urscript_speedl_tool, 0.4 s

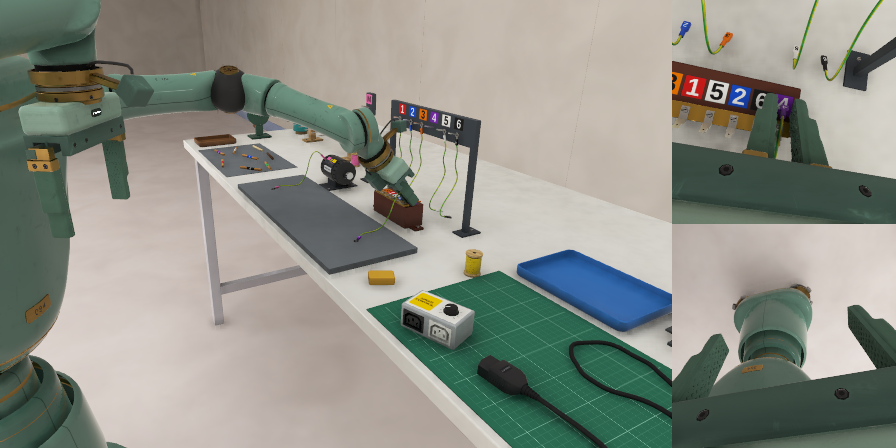R -278 200 536, 0 100 0, -10 0 -99, 110. L 158 362 1018, 57 77 30, 46 1 -89, 14. Base. Camera 416, 0 38 92, 100 0 0

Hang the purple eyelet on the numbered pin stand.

speedl(in_tool([0.000, 0.000, 0.000, 0.00, 0.00, 0.00]), a=5) # right
rq_move(0) # right
speedl(in_tool([0.014, 0.003, -0.056, 0.02, -0.09, -0.51]), a=5) # left
rq_move(224) # left
set_base([0.000, 0.000, 0.000])
